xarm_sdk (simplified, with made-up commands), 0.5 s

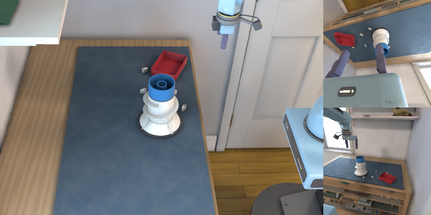R 468 -64 371, 0 0 -100, 0 100 0, 69. Base. Camera 732 1052 1158, -5 -72 -69, -100 4 4
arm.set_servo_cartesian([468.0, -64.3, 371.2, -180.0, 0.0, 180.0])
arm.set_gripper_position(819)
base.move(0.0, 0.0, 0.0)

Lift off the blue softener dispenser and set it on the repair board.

arm.set_servo_cartesian([541.2, -59.6, 314.5, -180.0, 0.1, 180.5])
arm.set_gripper_position(484)
base.move(0.2, 0.0, 0.0)
